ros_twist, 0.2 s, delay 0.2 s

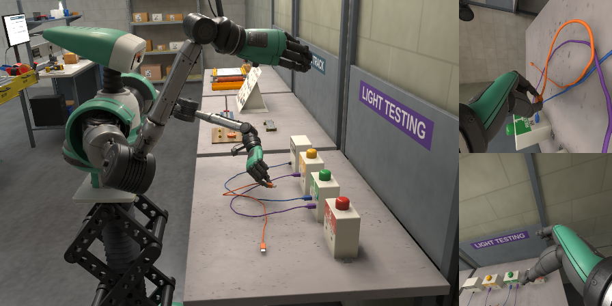R 493 -374 591, 38 72 -57, 92 -36 16, 96, tips 15 -12 123, 21 106 124, 4 106 125, -13 107 122, -28 104 102. L 511 54 83, 58 -36 -73, 50 86 -3, 3, tips 15 -34 124, 16 -59 126, 7 -45 63, -10 -42 56, -22 -42 51. Base. Camera 350 -1302 733, 2 93 -36, 100 -4 -4

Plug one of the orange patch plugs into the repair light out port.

right_twist: {linear: {x: 0.000, y: 0.000, z: 0.000}, angular: {x: 0.00, y: 0.00, z: 0.00}}
right_gripper: {position: 0.096}
right_thumb: {thumb_x: 0.000, thumb_y: 0.000, thumb_z: 0.000}
right_index: {index_x: 0.000, index_y: 0.000, index_z: 0.000}
right_middle: {middle_x: 0.000, middle_y: 0.000, middle_z: 0.000}
right_ring: {ring_x: 0.000, ring_y: 0.000, ring_z: 0.000}
right_little: {little_x: 0.000, little_y: 0.000, little_z: 0.000}
left_twist: {linear: {x: 0.183, y: 0.115, z: -0.044}, angular: {x: -0.01, y: 0.03, z: 0.93}}
left_gripper: {position: 0.000}
left_thumb: {thumb_x: 0.000, thumb_y: 0.000, thumb_z: 0.000}
left_index: {index_x: 0.000, index_y: 0.000, index_z: 0.000}
left_middle: {middle_x: 0.000, middle_y: 0.000, middle_z: 0.000}
left_ring: {ring_x: 0.000, ring_y: 0.000, ring_z: 0.000}
left_little: {little_x: 0.000, little_y: 0.000, little_z: 0.000}
cmd_vel: {linear: {x: 0.000, y: 0.000}, angular: {z: 0.00}}
